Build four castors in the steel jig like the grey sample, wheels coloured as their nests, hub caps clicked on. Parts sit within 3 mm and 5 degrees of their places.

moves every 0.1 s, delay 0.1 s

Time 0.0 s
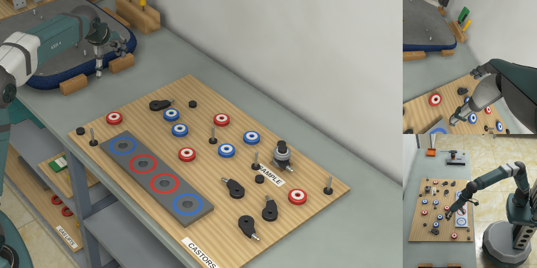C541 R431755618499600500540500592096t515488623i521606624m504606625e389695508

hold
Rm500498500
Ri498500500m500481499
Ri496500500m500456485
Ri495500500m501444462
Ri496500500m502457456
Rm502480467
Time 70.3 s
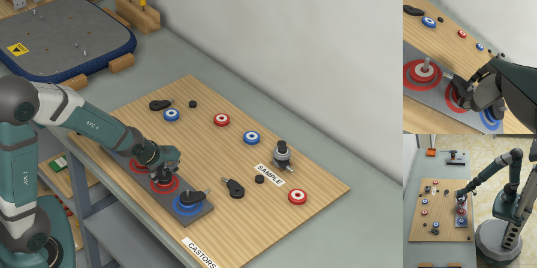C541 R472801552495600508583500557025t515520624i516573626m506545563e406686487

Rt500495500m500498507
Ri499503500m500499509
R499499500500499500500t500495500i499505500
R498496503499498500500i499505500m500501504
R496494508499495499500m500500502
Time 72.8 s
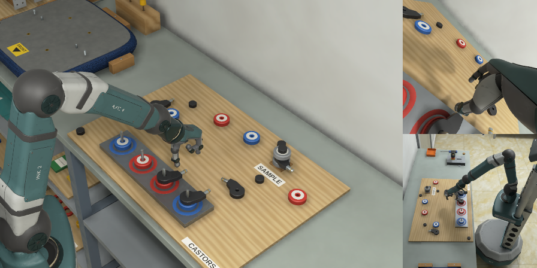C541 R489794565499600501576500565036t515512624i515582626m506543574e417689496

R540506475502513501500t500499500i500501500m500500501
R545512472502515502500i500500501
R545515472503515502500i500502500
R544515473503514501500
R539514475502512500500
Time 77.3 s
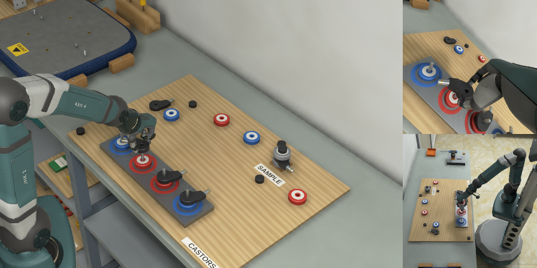C541 R456790571494600505565500576021t515521624i515570625m507545563e402686485

hold
hold
R500502500
R500504501
R500507501
R500510500
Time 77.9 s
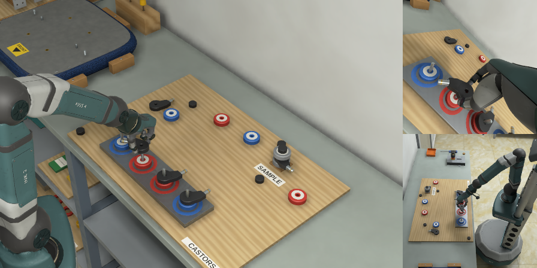C541 R455791571494600505565500576021t515521624i515570625m507545563e402686486

R500515499
R500519500
R500518500
R499515500t502516497i502485497
R500509500t500505499i500495499
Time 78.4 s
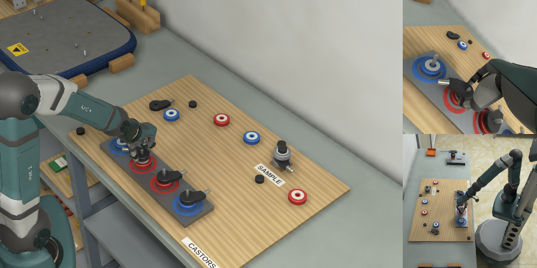C541 R456799571494600505565500576021t515521624i515570625m507545563e406686491

R500505500t500499500i500501500
Rt500497500i500503500
Rt500495500i500505500
Rt500493500i500508500m500499505
Rt500495500i500506500m500500506
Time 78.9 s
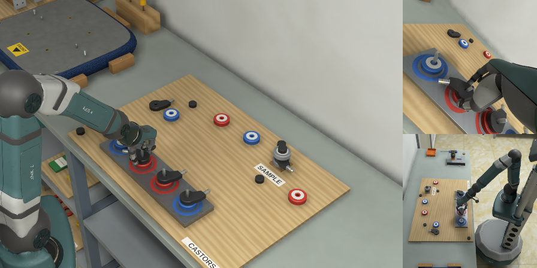C541 R455801571494600505565500576027t515518624i515575626m507545563e407687492

Rm500500506
R499499500t500496500i500504500m500500506
R497496502500498500500t500495500i500505500m500499505
R494494506499496499500t500496500
R489497515499493498500m500500502
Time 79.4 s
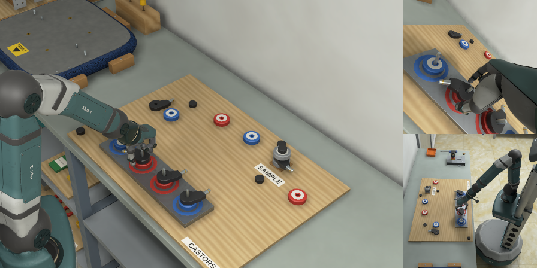C541 R454800572495600504563500578039t515510625i515583626m507543573e406687492

R487501524499491498500
R492503531498491498500
R501502533498493498500
R513501529499496498500
R523500521499499498500
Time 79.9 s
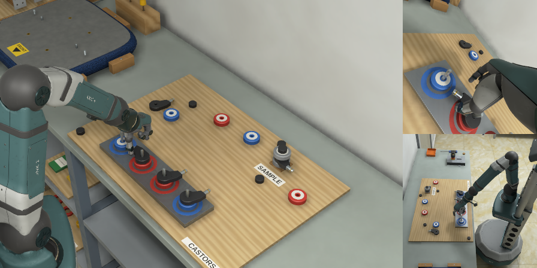C541 R454800586498600501552500585040t515509625i515584625m506544574e411689501

R530500509499502498500
R532500499500504498500
R527500492500505499500
R519499490500504499500
R510499493
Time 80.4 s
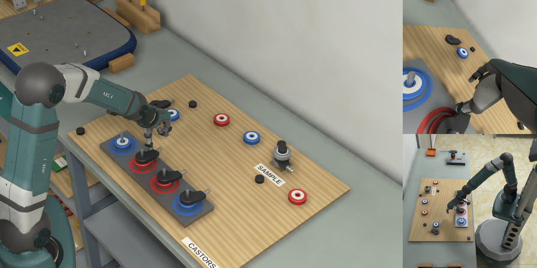C541 R467800586500600500557500582040t515509625i515584625m506544574e416691505

R504500496
hold
hold
R500492502
R499485507t500501500
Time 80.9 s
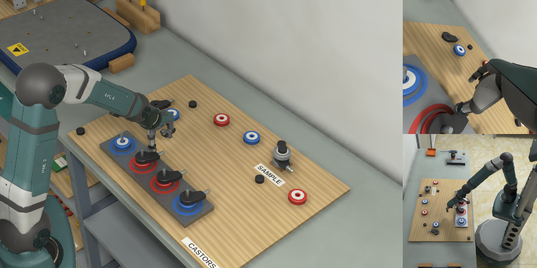C541 R468800586500600500557500582040t515509624i515584625m506544574e416691505

R497486516500498500500t500506500i500495500
R496493525500497501500t500503500i500497500
R495500537500496501500t500507500i500493500m500500499
R494505546501495501500t500499500i499500500m500500501
R493508552501495501500t500499500i500501500
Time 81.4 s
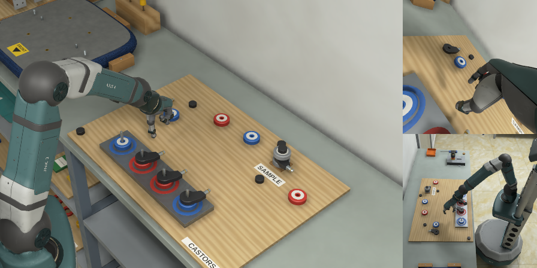C541 R466796598499600500553500585032t515515625i515579626m507544574e416692508

R492508553501496501500m500500501
R491508553502496501500
R491508552502496501500
R492508551501497501500
R493508548501497501500
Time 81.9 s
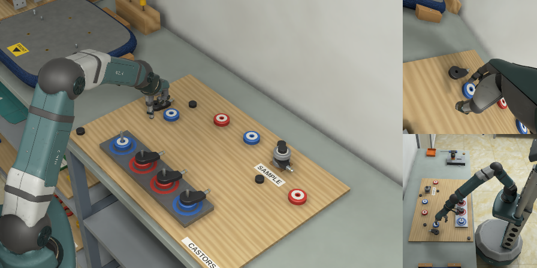C541 R462800625497600501546501589035t515513625i515581626m506544575e421703526

R494506537
R496504525501499500500
R497501512
R498500504501500500500
hold
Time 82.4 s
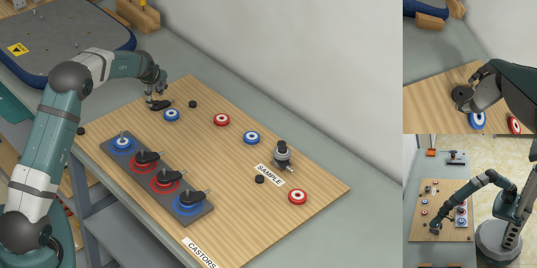C541 R460803639496600502544500590035t515513625i515581626m506544575e422712537

R500500500
R500501500
R500506500
R501510499t500505500i500495500
R501513500
